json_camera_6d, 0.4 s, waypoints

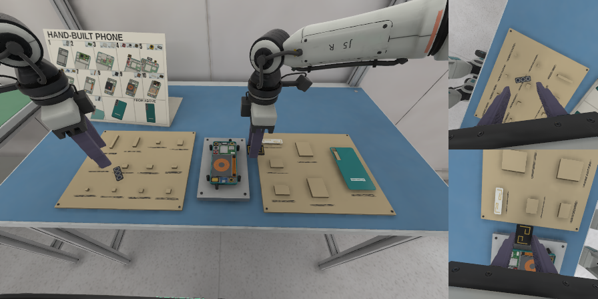R 83 -6 520, 0 65 76, -3 76 -65, 38. L -314 8 461, 0 65 76, -54 -64 54, 63. Base. Head 2 50. Camera 454, 0 -65 -76
{"right": {"position": [0.083, -0.006, 0.520], "rotation": [1.000, 0.026, -0.016, -0.030, 0.756, -0.653], "gripper": 0.038}, "left": {"position": [-0.314, 0.008, 0.461], "rotation": [-0.842, 0.411, -0.349, -0.539, -0.642, 0.545], "gripper": 0.063}, "base": [0.000, 0.000, 0.000], "head": [0.035, 0.865]}

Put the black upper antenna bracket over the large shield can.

{"right": {"position": [0.008, -0.020, 0.534], "rotation": [1.000, 0.019, -0.011, -0.022, 0.757, -0.654], "gripper": 0.033}, "left": {"position": [-0.314, 0.008, 0.461], "rotation": [-0.842, 0.411, -0.349, -0.539, -0.642, 0.545], "gripper": 0.063}, "base": [0.000, 0.000, 0.000], "head": [0.035, 0.865]}
